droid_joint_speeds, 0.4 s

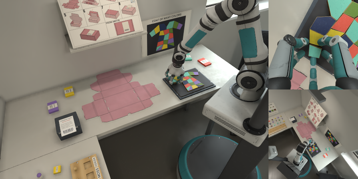R joints -8 17 132 -26 24 -107, 481 17 839, 18 -16 -97, -73 64 -24, 46, tips 0 -31 147, 29 -9 146, 18 25 147, -18 25 147, -30 -10 147. Torso joints 619. Base. Camera -79 873 1688, 55 -48 -68, -69 -72 -6

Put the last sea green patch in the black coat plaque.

[0.03, 0.02, -0.03, 0.01, 0.00, -0.04, 0.71, 0.000, 0.000, 0.000, 0.000, 0.000, 0.000, 0.000, 0.000, 0.000, 0.000, 0.000, 0.000, 0.000, 0.000, 0.000, 0.000, 0.000, 0.000, 0.000]
